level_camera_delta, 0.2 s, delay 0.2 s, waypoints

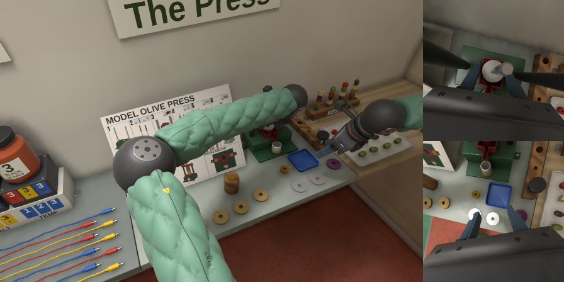R 326 599 577, -36 87 35, 70 0 71, 57. L 181 637 752, -19 86 47, 93 0 37, 56. Base. Camera 725, -4 69 73, 100 6 0

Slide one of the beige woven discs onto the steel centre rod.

R500500500 L502493487500500500502 B501500500
